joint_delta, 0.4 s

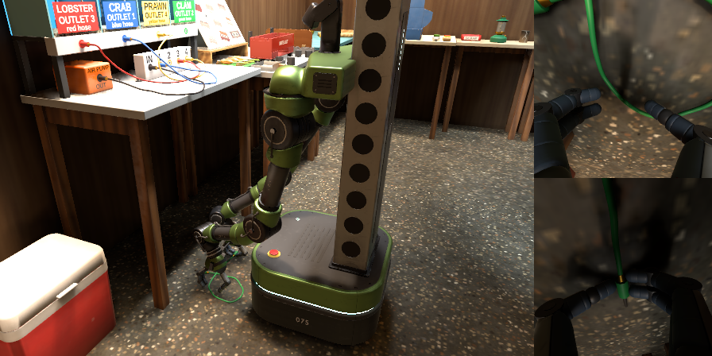R joints -20 22 35 5 -93 28, 447 -113 2, 8 -22 -97, 99 -8 10, 12, tips 0 -17 128, 12 12 131, -12 14 131. L joints -17 9 59 0 -104 21, 416 150 24, 11 20 -97, -99 3 -11, 55, tips 0 37 134, 12 -36 136, -12 -35 136. Torso joints 33. Base. Camera -285 1239 1108, 35 -84 -42, -92 -39 1

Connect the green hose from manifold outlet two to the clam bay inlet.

R500507483498516501488t500503499i500497498m500495498 L500500502500498500501t500500500i500500500m500500500 B500500500
